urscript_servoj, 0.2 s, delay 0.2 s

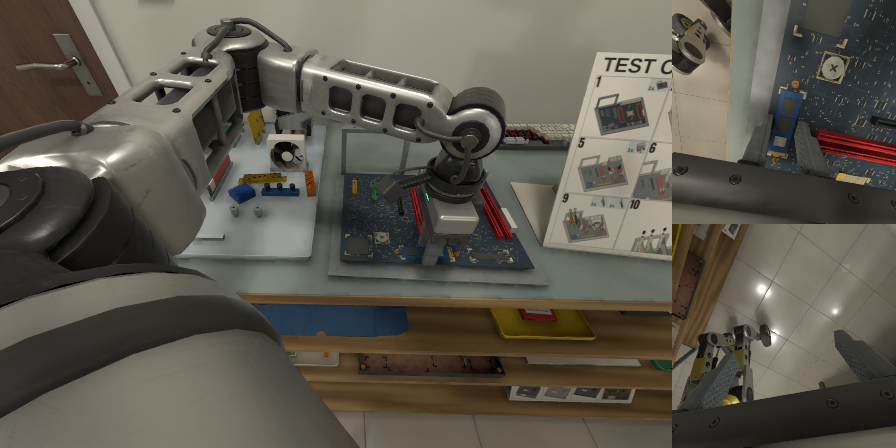R joints 150 -11 115 95 32 82 115, 333 -439 272, 0 0 -100, 0 -100 0, 110. L joints 95 46 -98 113 -89 85 -160, 403 167 30, 0 0 -100, 73 69 0, 27. Torso joints 356. Base. Head 46 45. Camera 96 59 372, 49 52 -70, 72 -69 0
servoj([2.6245, -0.1962, 2.0143, 1.6595, 0.5514, 1.4357, 2.0029]) # right
rq_move(0) # right
servoj([1.6494, 0.8026, -1.7061, 1.9700, -1.5513, 1.4771, -2.7945]) # left
rq_move(192) # left
set_torso([0.356])
set_base([0.000, 0.000, 0.0000])
set_head([0.8089, 0.7789])

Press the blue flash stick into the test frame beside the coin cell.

servoj([1.6645, 0.8039, -1.6939, 1.9724, -1.5351, 1.4957, -2.7932]) # left
rq_move(193) # left
set_base([0.000, 0.000, -0.0003])
set_head([0.8069, 0.7787])
